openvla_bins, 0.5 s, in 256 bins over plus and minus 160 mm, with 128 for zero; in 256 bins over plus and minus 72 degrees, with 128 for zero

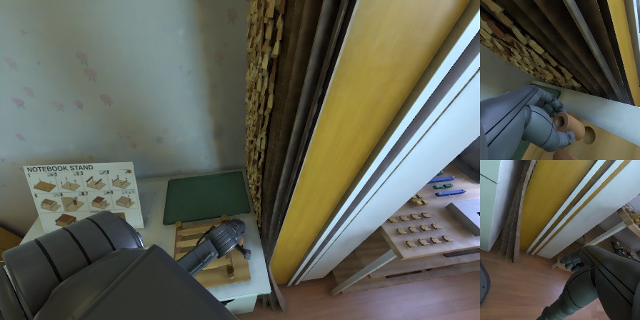R 312 678 539, -3 77 63, 31 -60 74, 81, tips 13 -10 103, 18 89 104, 3 90 105, -11 90 102, -24 88 86. L -5 287 705, 0 72 70, -36 65 -67, 24, tips 14 -21 104, 21 -58 105, 5 -58 105, -8 -35 47, -18 -35 43. Base. Head 35 45. Camera 1553, 0 -71 -70

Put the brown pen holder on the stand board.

128 128 128 128 128 128 255 128 128 128 128 128 128 128 128 128 128 128 128 128 128 128 127 135 135 128 128 128 30 127 128 128 128 128 128 128 128 128 127 127 128 128 128 128 128 128 128 128 128
